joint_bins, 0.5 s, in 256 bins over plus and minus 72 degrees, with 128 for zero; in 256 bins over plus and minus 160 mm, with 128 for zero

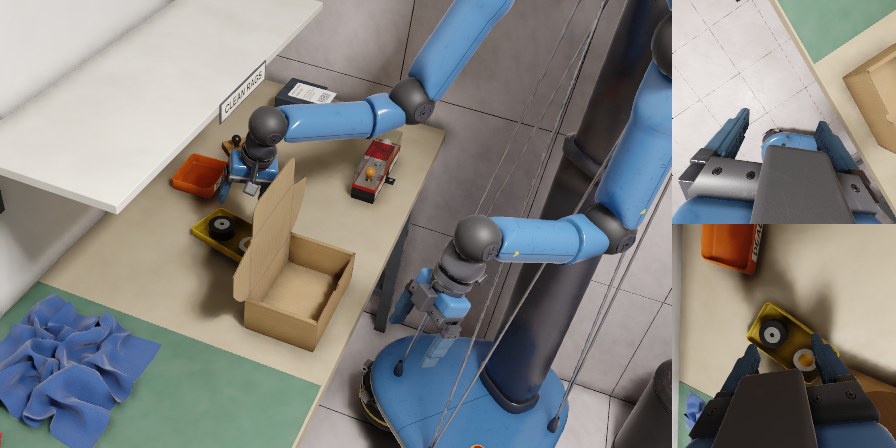R joints 1 21 75 -15 -89 105, 591 -287 106, 11 -26 -96, -95 27 -18, 74. L joints 0 -6 115 0 -89 0, 470 215 142, 34 0 -94, 0 -100 0, 94. Torso joints 804. Base. Camera 1053 858 1085, -40 -65 -64, -89 44 11

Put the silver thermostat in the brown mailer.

124 139 115 151 119 138 201 128 128 128 128 128 128 255 128 128 128 128
